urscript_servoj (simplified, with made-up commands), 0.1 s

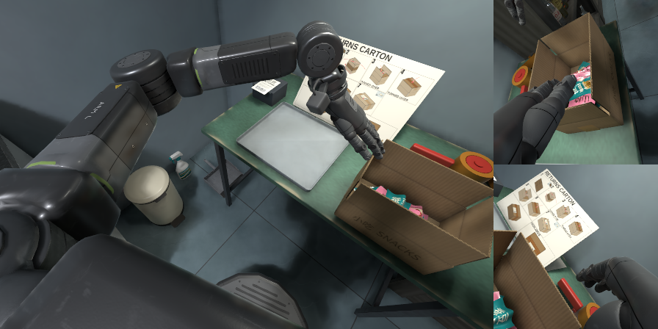R joints 33 99 -36 125 71 -32 29, 427 -363 1042, 27 8 -96, 93 25 28, 96, tips 15 -12 123, 21 106 124, 4 107 125, -13 107 122, -28 104 102. L joints 85 23 -77 94 92 -71 -13, 440 -28 1021, -1 10 -99, -12 99 10, 29, tips 55 -104 74, 27 -144 97, 4 -153 102, -18 -144 98, -39 -120 89. Torso joints 318. Base. Head 22 53. Camera 71 26 1400, 54 23 -81, 38 -92 -1
right: servoj([0.5776, 1.7221, -0.6305, 2.1847, 1.2358, -0.5611, 0.5025])
right: rq_move(0)
right: set_thumb([0.015, -0.012, 0.123])
right: set_index([0.021, 0.106, 0.124])
right: set_middle([0.004, 0.107, 0.125])
right: set_ring([-0.013, 0.107, 0.122])
right: set_little([-0.028, 0.104, 0.102])
left: servoj([1.4835, 0.3986, -1.3377, 1.6452, 1.6013, -1.2366, -0.2277])
left: rq_move(177)
left: set_thumb([0.055, -0.104, 0.074])
left: set_index([0.027, -0.144, 0.097])
left: set_middle([0.004, -0.153, 0.102])
left: set_ring([-0.018, -0.144, 0.098])
left: set_little([-0.039, -0.120, 0.089])
set_torso([0.318])
set_base([0.000, 0.000, 0.0000])
set_head([0.3917, 0.9242])

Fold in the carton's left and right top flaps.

right: servoj([0.5862, 1.7400, -0.5997, 2.1899, 1.2831, -0.5769, 0.4822])
right: set_middle([0.004, 0.106, 0.126])
right: set_ring([-0.012, 0.106, 0.121])
left: servoj([1.5138, 0.4004, -1.3304, 1.6504, 1.6209, -1.2508, -0.2179])
left: rq_move(176)
left: set_thumb([0.056, -0.104, 0.074])
left: set_index([0.027, -0.143, 0.097])
left: set_ring([-0.018, -0.145, 0.098])
left: set_little([-0.040, -0.122, 0.085])
set_torso([0.307])
set_base([0.000, 0.000, 0.0002])
set_head([0.3905, 0.9238])
